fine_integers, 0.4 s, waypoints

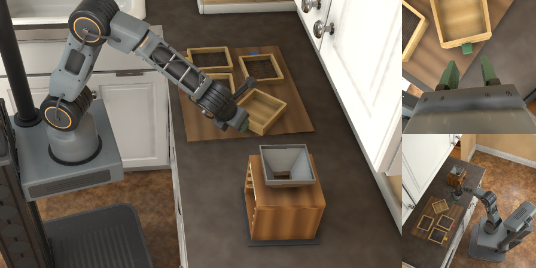R 498 -167 78, 49 30 -82, 53 -85 1, 46. Base. Camera 42 -1103 1043, 25 67 -70, 95 -32 3
49804,-16746,7750,-27376,-7859,-8755,4638,0,0,0

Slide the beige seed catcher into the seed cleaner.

51014,-15882,5664,-27112,-8384,-8693,4638,-1,0,1
